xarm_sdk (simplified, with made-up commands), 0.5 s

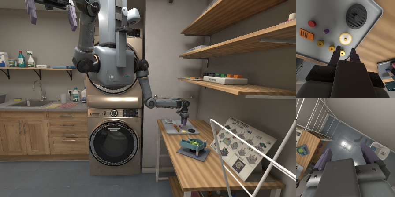R 508 -500 1645, 43 0 -90, 0 -100 0, 94. L 251 645 982, 0 -1 -100, 92 -39 1, 33. Base. Camera 1054 -633 1515, -71 68 -19, 69 72 3
right.set_servo_cartesian([507.5, -499.8, 1644.9, 179.9, -25.6, 0.2])
right.set_gripper_position(850)
left.set_servo_cartesian([251.2, 645.2, 982.2, 179.7, 0.2, 67.1])
left.set_gripper_position(301)
base.move(0.0, 0.0, 0.0)

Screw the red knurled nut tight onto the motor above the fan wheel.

left.set_servo_cartesian([153.6, 734.8, 956.1, 180.0, 0.1, 93.8])
base.move(-0.1, 0.1, 0.0)
